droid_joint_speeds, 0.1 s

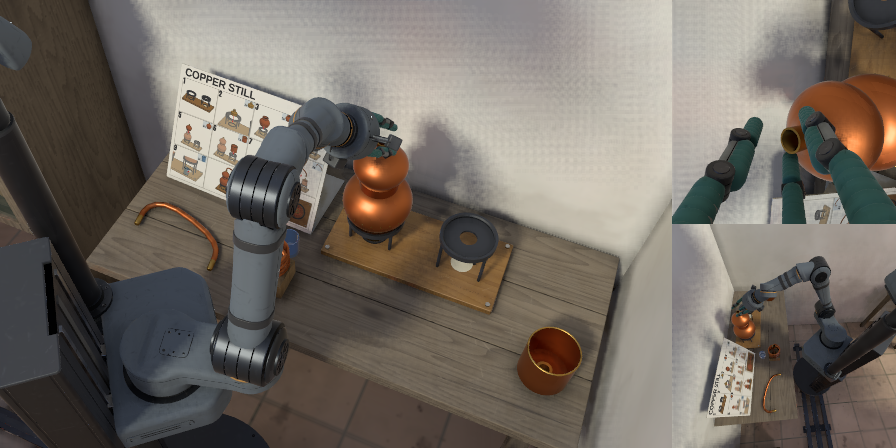R joints 26 -80 16 102 -49 27 -100, 574 320 1065, 60 39 -70, 15 -91 -38, 42. Torso joints 708. Base. Camera 171 -600 2121, 18 57 -80, 95 -30 1

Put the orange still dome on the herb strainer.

[0.01, 0.09, -0.27, 0.06, 0.24, 0.30, -0.29, 0.67, 0.000, 0.000, 0.000, 0.00]
